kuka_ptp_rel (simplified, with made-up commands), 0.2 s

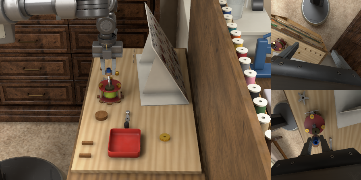R joints 103 34 -117 117 -68 1 -86, 464 -243 1018, 0 0 -100, 97 -23 0, 27. L joints 113 8 -87 142 -76 18 -134, 307 77 1149, 0 0 -100, 0 100 0, 110. Torso joints 844. Base. Camera 243 -1721 1912, 18 82 -55, 98 -22 -1

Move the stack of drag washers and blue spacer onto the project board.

R: PTP_REL {A1 1.67, A2 2.75, A3 -0.26, A4 1.38, A5 -0.68, A6 0.88, A7 -1.46}
R: GRIP(19.6)
L: PTP_REL {A1 0.04, A2 -0.14, A3 0.02, A4 -0.02, A5 0.02, A6 0.02, A7 0.12}
